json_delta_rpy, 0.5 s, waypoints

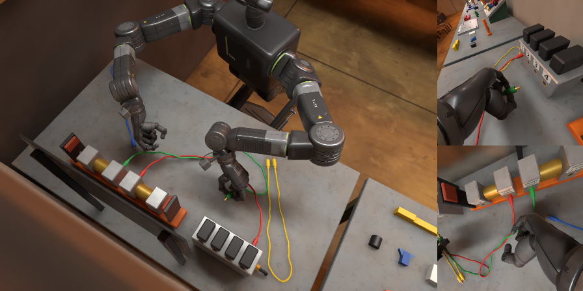R 537 61 974, -45 72 -54, 70 -9 -71, 15, tips 18 26 106, 17 68 108, 6 43 74, -10 40 66, -21 39 60. L 496 342 934, 39 7 -92, 24 -97 3, 0, tips 19 -39 105, 19 -62 106, 6 -44 63, -10 -42 57, -22 -42 51. Base. Camera 748 528 1943, -32 -30 -90, -72 69 2

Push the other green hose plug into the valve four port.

{"right": {"position": {"x": 0.4, "y": 0.2, "z": -0.2}, "thumb": {"thumb_x": 0.0, "thumb_y": -0.2, "thumb_z": 0.0}, "index": {"index_x": 0.0, "index_y": -0.3, "index_z": -0.1}, "middle": {"middle_x": 0.0, "middle_y": 0.3, "middle_z": -0.2}, "ring": {"ring_x": -0.1, "ring_y": 0.0, "ring_z": -0.1}, "little": {"little_x": 0.3, "little_y": -0.1, "little_z": 0.1}}, "left": {"position": {"x": 34.9, "y": 13.7, "z": -32.3}, "rotation": {"roll": -0.4, "pitch": 0.5, "yaw": 4.0}, "thumb": {"thumb_x": 1.8, "thumb_y": -18.7, "thumb_z": -12.9}, "index": {"index_x": 3.5, "index_y": 19.6, "index_z": -11.4}, "middle": {"middle_x": 0.0, "middle_y": -0.1, "middle_z": 0.0}, "ring": {"ring_x": -0.1, "ring_y": 0.2, "ring_z": 0.2}, "little": {"little_x": 0.5, "little_y": 0.4, "little_z": 0.2}}, "base": {"forward": -0.2, "left": 0.0, "turn_left": 0.0}}
